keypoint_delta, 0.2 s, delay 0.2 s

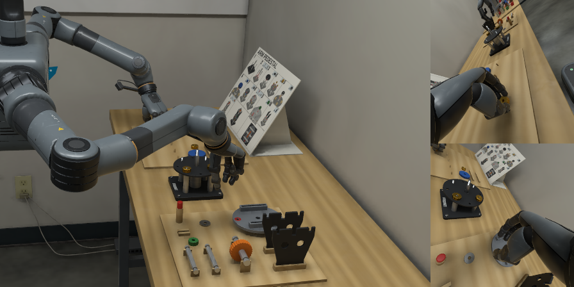R 67 728 1482, 0 100 0, 59 0 81, 30, tips 17 24 124, 26 69 125, 6 70 125, -13 40 67. L -160 827 2021, 2 100 -3, -62 4 78, 16, tips 17 -29 124, 25 -60 125, 6 -63 124, -13 -41 58. Base. Camera 1723, 2 39 92, 100 -6 0

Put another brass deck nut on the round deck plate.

R500500499497500497502500504t500500500i500500500m500499500r500500501 L536459471508500487494501514t501489497i499507498m500504498r500499498 B500500500
